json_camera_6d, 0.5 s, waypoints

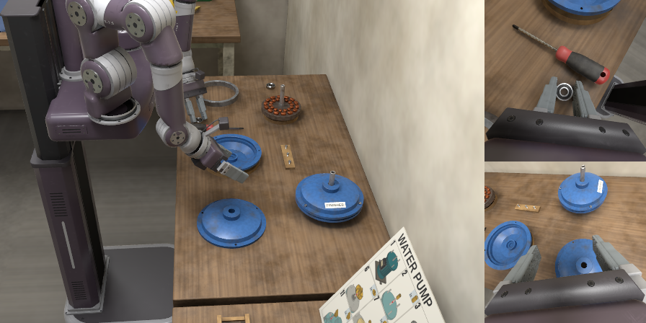R -23 11 1477, 63 38 67, 43 56 -71, 94. L -149 -150 1923, 27 96 9, -88 29 -38, 31. Base. Camera 1080, 2 -79 -61
{"right": {"position": [-0.023, 0.011, 1.477], "rotation": [0.645, -0.739, -0.194, 0.425, 0.558, -0.712], "gripper": 0.094}, "left": {"position": [-0.149, -0.150, 1.923], "rotation": [0.391, -0.026, -0.920, -0.879, 0.287, -0.382], "gripper": 0.031}, "base": [0.000, 0.000, 0.000]}

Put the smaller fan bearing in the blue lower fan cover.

{"right": {"position": [-0.023, 0.011, 1.477], "rotation": [0.646, -0.739, -0.194, 0.425, 0.559, -0.712], "gripper": 0.094}, "left": {"position": [-0.145, -0.174, 1.898], "rotation": [0.392, -0.026, -0.920, -0.878, 0.286, -0.383], "gripper": 0.021}, "base": [0.000, 0.000, 0.000]}
